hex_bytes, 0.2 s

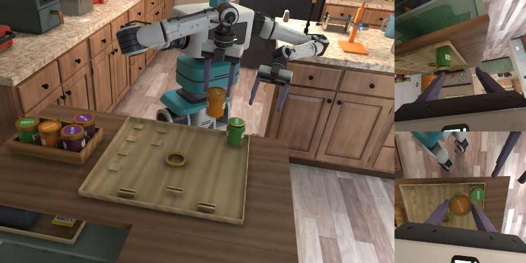R 111 520 1076, 0 100 0, 94 0 -33, 70. L 300 589 1126, -32 47 -82, 93 0 -36, 95. Base. Camera 1636, 4 54 84, 100 -8 0

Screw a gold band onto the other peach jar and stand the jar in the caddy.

7F48508017FB8033EF86F800800800800800800420800800800
